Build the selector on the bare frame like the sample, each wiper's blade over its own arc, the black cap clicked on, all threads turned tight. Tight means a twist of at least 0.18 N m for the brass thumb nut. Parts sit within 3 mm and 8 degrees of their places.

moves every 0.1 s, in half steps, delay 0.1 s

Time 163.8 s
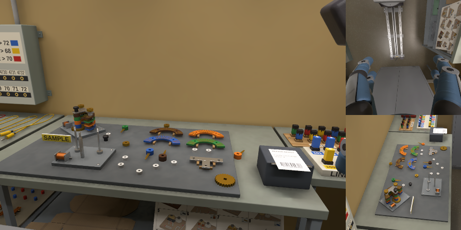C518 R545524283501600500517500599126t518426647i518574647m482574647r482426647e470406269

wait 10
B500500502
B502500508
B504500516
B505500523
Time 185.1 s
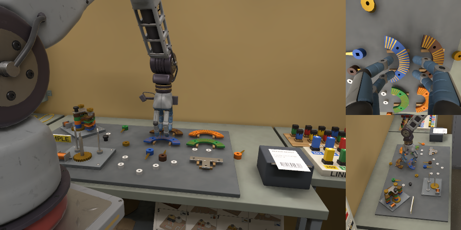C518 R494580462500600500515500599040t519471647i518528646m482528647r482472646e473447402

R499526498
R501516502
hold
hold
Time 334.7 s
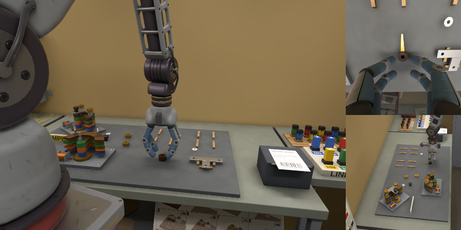C518 R494581420500600500599500484031t518476647i518524647m482524647r482477647e478431386

R500526500
R500516500
hold
hold
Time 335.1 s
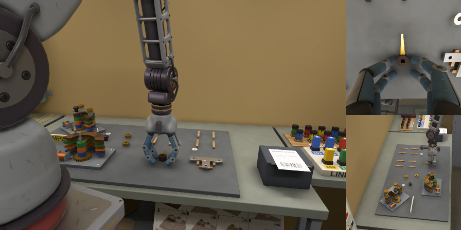C518 R494586420500600500599500484031t518476647i518524647m482524647r482477647e479435390

Rt500503500i500497500m500497500r500502500
Rt500506500i500494500m500494500r500505500
Rt500506500r500505500
Rt500506500i500494500m500494500r500506500
Rt500502499i500497499m500498499r500501499
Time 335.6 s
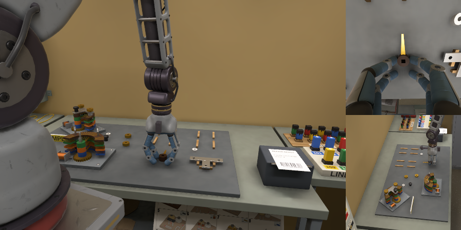C518 R494586420500600500599500484023t518481647i518520647m482518647r482481647e479435390

Rt500506497i500491496m500493497r500506497
Rt500510496i500485494m500488495r500512495
Rt500513495i500482493m500486494r500514495
hold
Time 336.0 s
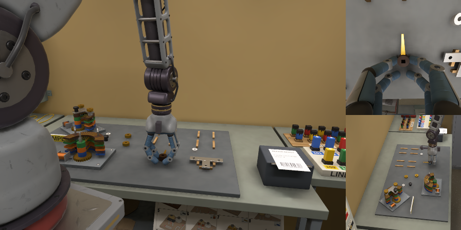C518 R494586420500600500599500484021t518482647i518519646m482511644r482488644e479435390

Ri500482493m500494498
hold
hold
R500474500
R497448499
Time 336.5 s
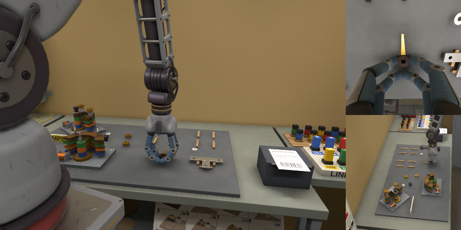C518 R494585420500600500599500484020t518482646i518519646m482505642r482493643e479435390

R481442500
R460450500
R430448498
R407446496
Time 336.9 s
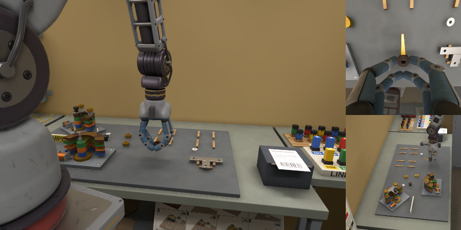C518 R487573420500600500599500484020t518482646i518519646m482505643r482493643e473427384

R394446494
R395448496
R404458498
R412472497
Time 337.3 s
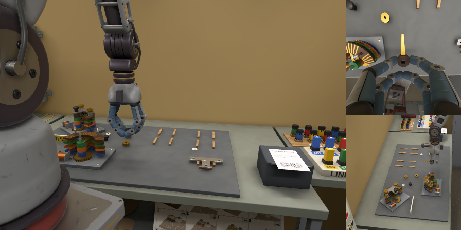C518 R465562419500600500599500485020t518482646i518519646m482505642r482493643e458417377

R417484496
R412492497
R405498497500502500500
R401502497
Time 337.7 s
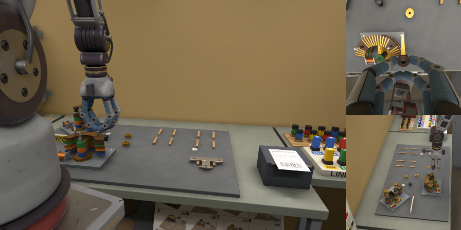C518 R443559418501600500599500484020t518482646i518519646m482505643r482493643e443414373

R420504497
R444504498
R471502499
R487500501
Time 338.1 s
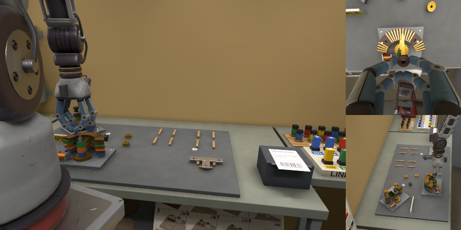C518 R430559418501600500599499484020t518482646i518519646m482505642r482493643e437414373

hold
hold
hold
hold
R501504497
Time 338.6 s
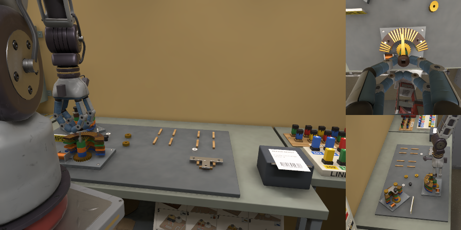C518 R429559418500600500599500484020t518482646i518519646m482505642r482493643e436414373

R501508497
R501510497
R500510500
R500510500
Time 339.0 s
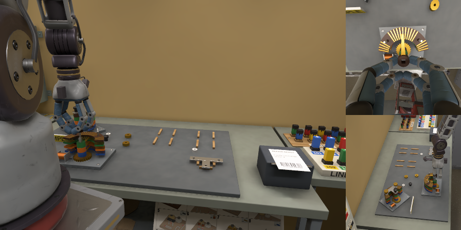C518 R429561418500600500599500484020t518482646i518519646m482505642r482493643e436415374

R500512500
R499512498
R500512500
R500510500
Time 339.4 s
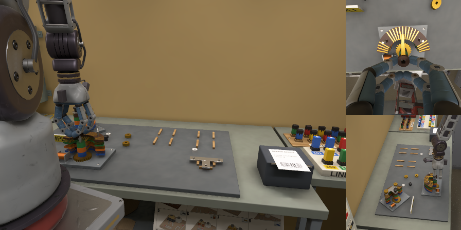C518 R429564418500600500599500484020t518482646i518519646m482505642r482493643e435417377

R500510500
R500510500
R500512500
R500512500
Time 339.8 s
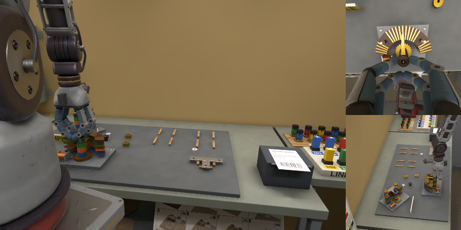C518 R429566418500600500599500484020t518482646i518519646m482505643r482493643e435418378

R500510500
R500510500
R500512500
R500512500
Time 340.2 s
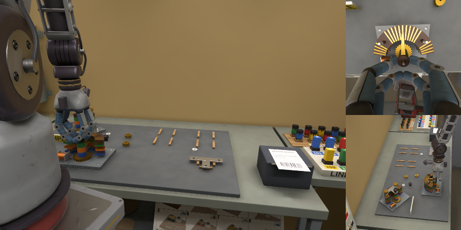C518 R429568418500600500599500484020t518482646i518519646m482505642r482493643e435419380

R500510500
hold
R500500500
hold
hold
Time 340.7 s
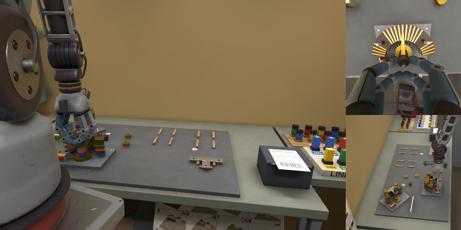C518 R429569418500600500599500484020t518483646i518519646m482505642r482493643e434420381

R500500500
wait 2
Rt500508498i500489497m500497499r500503499
Rt500501500i500498500m500499500r500501500
Rt500499500i500501500m500501500r500499500
hold
Rt500499500m500501500r500499500
Ri500501500m500501500r500499500
Rt500496500i500504500m500504500r500496500
Rt500494500i500506500m500511502r500490502
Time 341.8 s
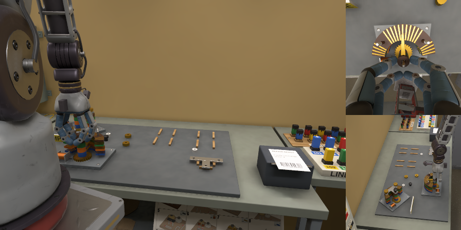C518 R429569418500600500599500484026t518479647i518522647m482508643r482490643e434420381

Rt500496500i500503500m500513503r500489503
Rt500499500m500511503r500490503
R500486500t500503500i500496500m500505502r500496502
R500452500r500498501
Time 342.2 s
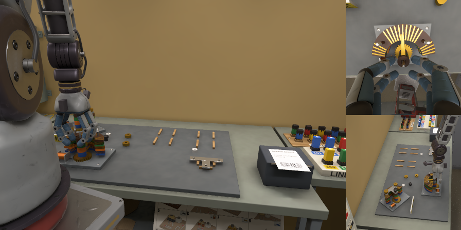C518 R429569418500600500599500484033t518476647i518525647m482520646r482480646e434420381

R508434502500498500500
R529450508500492500500i500499500
R556476514498482501500
R584494520498462501500
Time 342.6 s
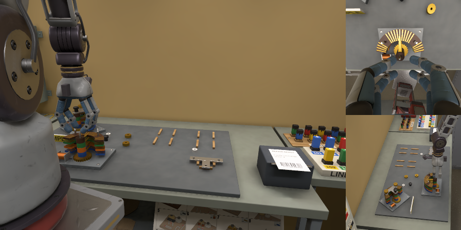C518 R436558419500600500600500490027t518478647i518521647m482521647r482479647e440414373

R603508524500442500500
R612518526500432500500
R615522528500426500500
R615528528500424500500m500501500
